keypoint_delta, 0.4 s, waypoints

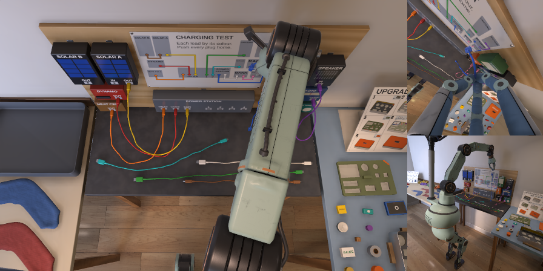R 180 624 419, 11 90 43, 95 -22 21, 0, tips 0 -6 149, 8 4 148, -2 7 145. Base. Camera 1877, 1 94 35, 100 -1 0

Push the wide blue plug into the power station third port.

R500526500487502497514496504t500520488i477487484m515486488 B500500500
